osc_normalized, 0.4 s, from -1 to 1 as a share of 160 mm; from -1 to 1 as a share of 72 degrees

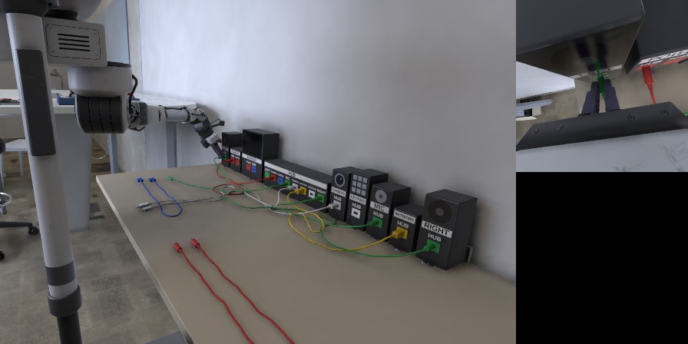R 809 522 55, 55 0 -83, 0 -100 0, 10. Base. Camera 120 -846 380, 53 81 -25, 84 -54 4

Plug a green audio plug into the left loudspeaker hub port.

[-0.001, 0.000, -0.002, 0.000, 0.000, 0.000, 0.54, 0.000, 0.000, 0.000]
